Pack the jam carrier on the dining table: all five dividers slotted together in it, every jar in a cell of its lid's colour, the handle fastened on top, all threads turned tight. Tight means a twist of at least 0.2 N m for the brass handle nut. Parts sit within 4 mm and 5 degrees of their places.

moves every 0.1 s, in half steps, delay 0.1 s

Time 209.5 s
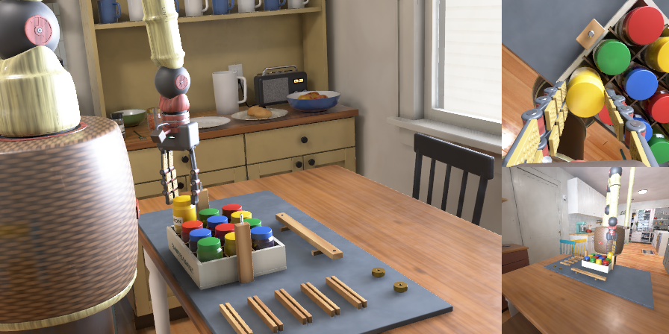C515 R452609607499600501592501461048e437438590

R498506498
R498508498
R498506498
R498506498
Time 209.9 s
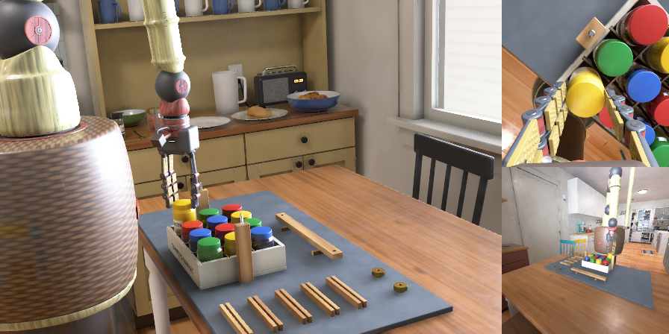C515 R452612607499600501592501461048e438440591

R498506498
R498508498
R498508498
R498508498
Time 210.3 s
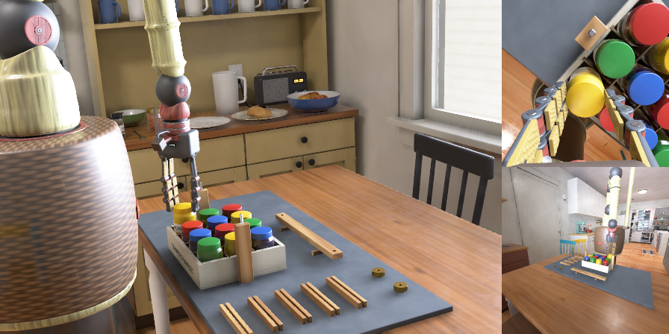C515 R452614607499600501592501461048e439442592

R498506498
R498506498
R498506498
R498506498
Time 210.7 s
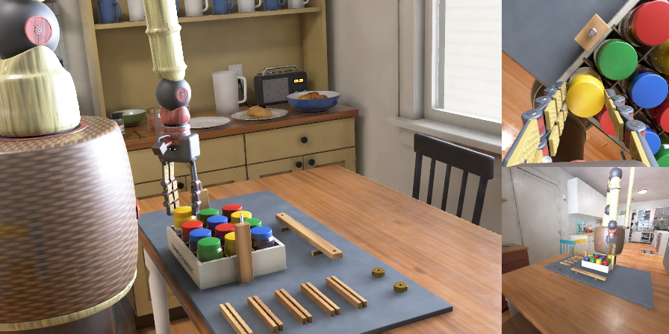C515 R452617607499600501592501461048e439444593

R498506498
R498508498
R498508498
R498506498
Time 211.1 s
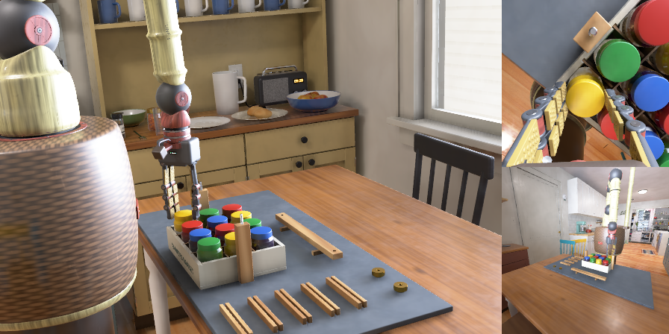C515 R452619607499600501592501461048e440446593

R499506496
R499504496
hold
hold
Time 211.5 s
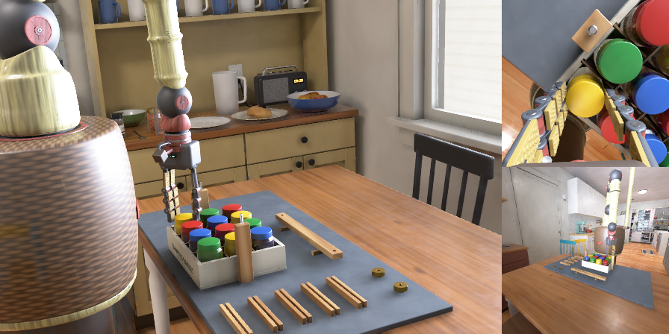C515 R453621607499600501592501461048e440448593

R498498498500500500510
R498498498500500500509
hold
hold
hold
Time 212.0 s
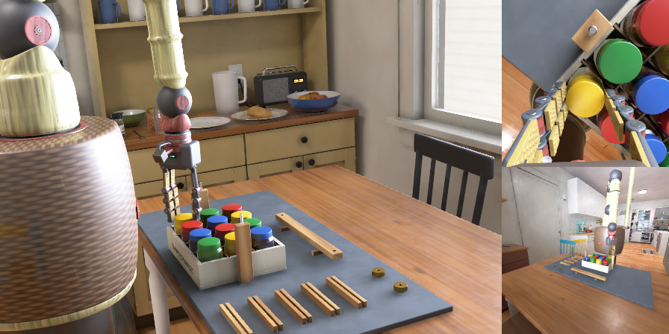C515 R453621607499600501592501461049e440448594

hold
hold
R498484498
R498468498500500498492
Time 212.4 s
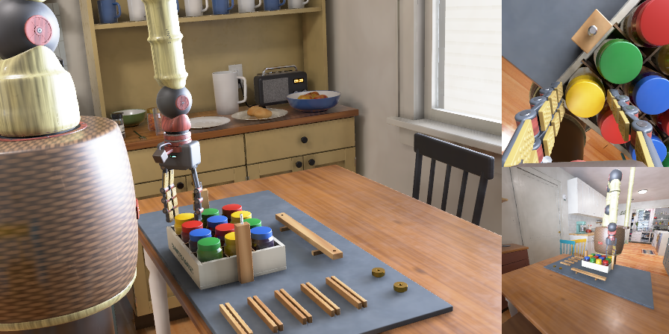C515 R453621607499600501592501461058e440448594

R515462495500494498500
R536468490500486500500
R571476486500478502500
R596484482500474500500
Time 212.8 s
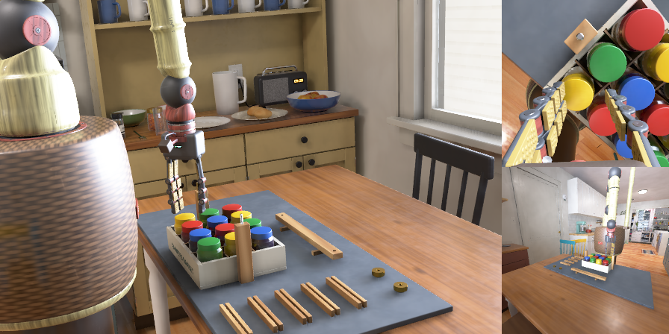C515 R458614606500600501594501467050e441443592

R611492479500474500500
R613496479500474500500
R615496480500472498500
R614496477498472498500
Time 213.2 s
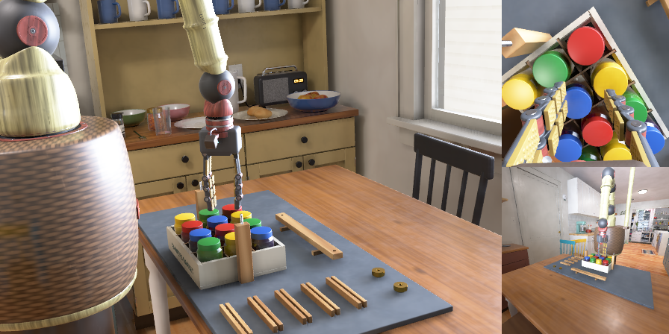C515 R481613602498600501599502486050e452444584

R614496477498472498500
R614498477498474498500
R615498480500474498500
R615498480500472498500
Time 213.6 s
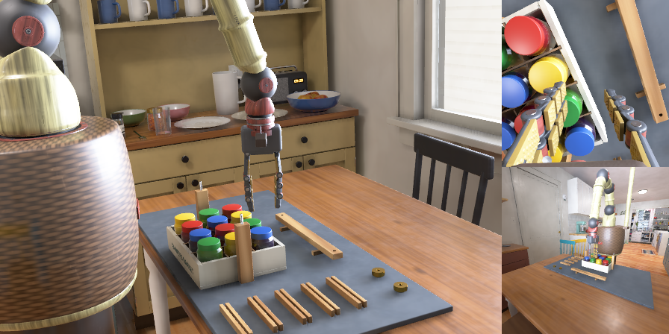C515 R505613598498600500600502505050e462448579

R613508479500470498500
R607520480499468496500
R584538484499470496500
R555550489500474498500
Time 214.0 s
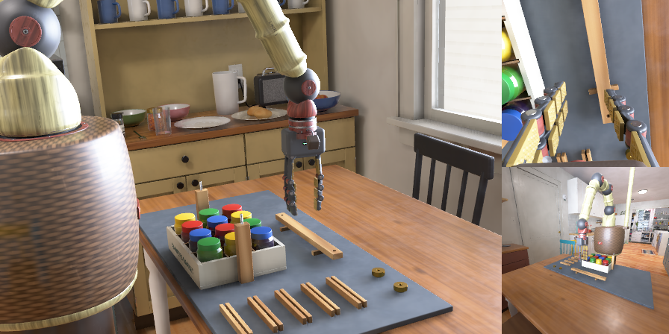C515 R528616594499600500596501527050e473457575

R523548494500482498500
R509532497501490496500
R500514498
R496504497500498498500
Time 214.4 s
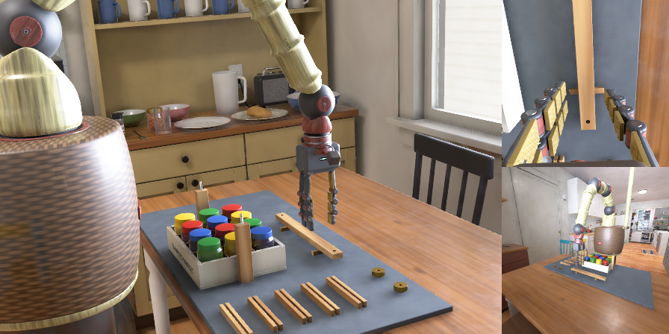C515 R533625593499600500593501537050e479466575

hold
R498498498500500500500
R498498500
R494500513
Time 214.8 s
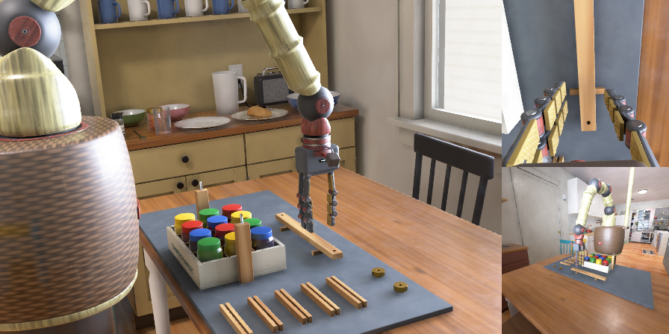C515 R533626593499600500593501538050e480467575

R487506530
R476514557
R468522578
R469532572
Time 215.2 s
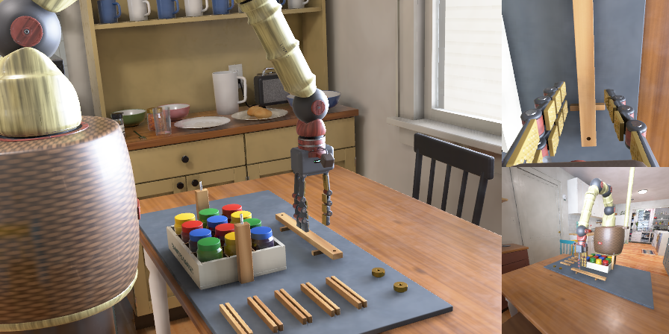C515 R530628601499600500593501538050e479469579

R477540549
R488540522
R497532506
R498518498
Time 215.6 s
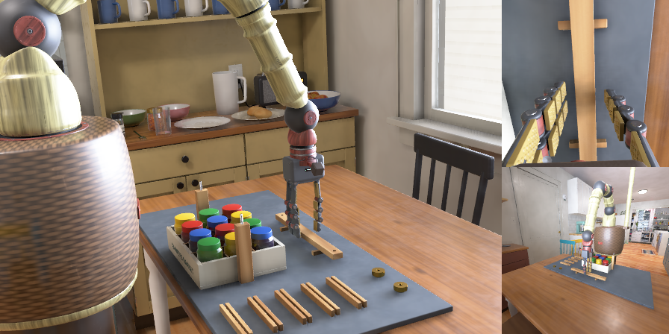C515 R526637611499600499593501538050e478476587

hold
hold
R496496497500500500464
hold
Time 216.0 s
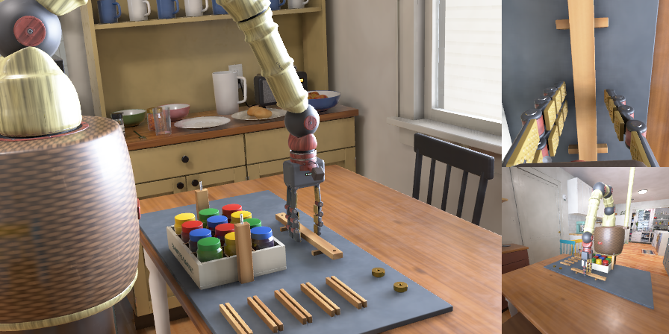C515 R526639611499600500593501538050e478478587

hold
R500498498
hold
hold
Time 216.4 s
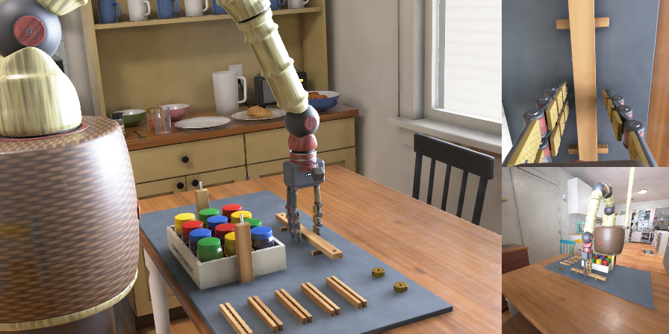C515 R526639611499600500593501538043e478478587

hold
Re492512499
hold
hold
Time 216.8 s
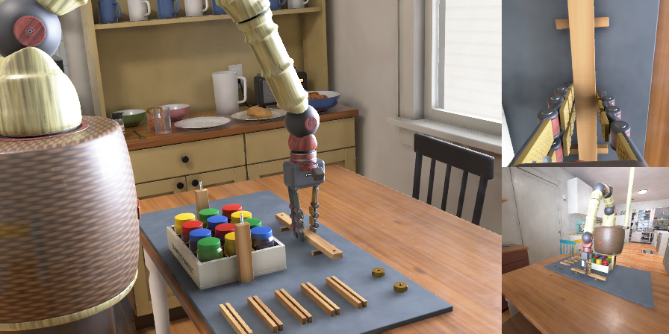C515 R526639611499600500593501538025e478479587

hold
hold
R498484498
R498470498
R498452498
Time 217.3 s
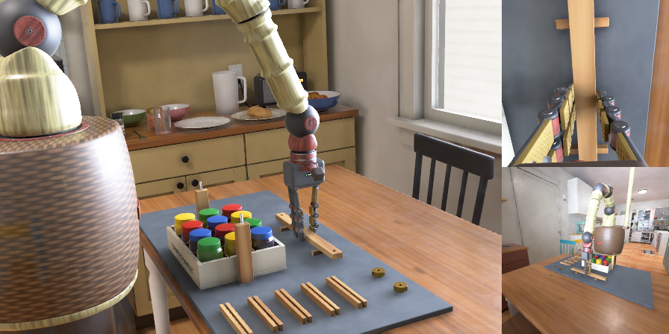C515 R526638611499600500593501538025e478478587

R496438497
R498428498
R498424498
R498424498
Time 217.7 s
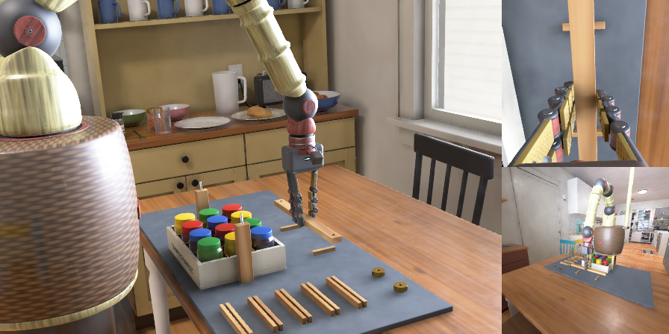C515 R526627611500600500593500538025e475469586

R498424498
R500424500
R498424500
R498428498
